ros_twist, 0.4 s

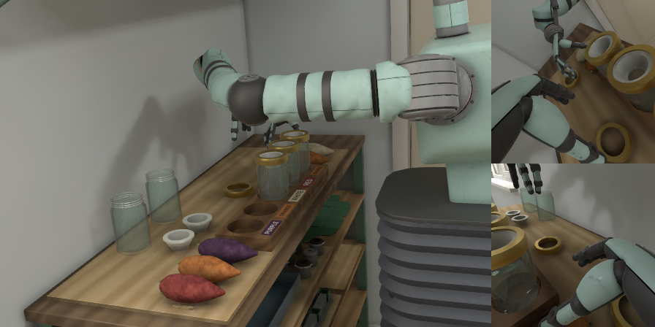R 486 -274 94, -35 63 -70, 87 49 0, 81, tips 13 -10 103, 18 88 105, 3 89 106. L 534 -64 180, 0 0 -100, -1 100 0, 80, tips 13 8 104, 18 -84 106, 3 -86 106. Base. Camera -17 1247 539, 37 -88 -30, -93 -36 -9

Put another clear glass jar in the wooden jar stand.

right_twist: {linear: {x: 0.070, y: -0.060, z: -0.013}, angular: {x: -0.54, y: -0.35, z: 0.29}}
right_gripper: {position: 0.080}
right_thumb: {thumb_x: 0.000, thumb_y: 0.000, thumb_z: 0.000}
right_index: {index_x: 0.000, index_y: 0.000, index_z: 0.000}
right_middle: {middle_x: 0.000, middle_y: 0.000, middle_z: 0.000}
left_twist: {linear: {x: 0.138, y: 0.182, z: 0.001}, angular: {x: 0.00, y: -0.01, z: 0.49}}
left_gripper: {position: 0.081}
left_thumb: {thumb_x: 0.000, thumb_y: 0.000, thumb_z: 0.000}
left_index: {index_x: 0.000, index_y: 0.000, index_z: 0.000}
left_middle: {middle_x: 0.000, middle_y: 0.000, middle_z: 0.000}
cmd_vel: {linear: {x: 0.000, y: 0.000}, angular: {z: 0.000}}
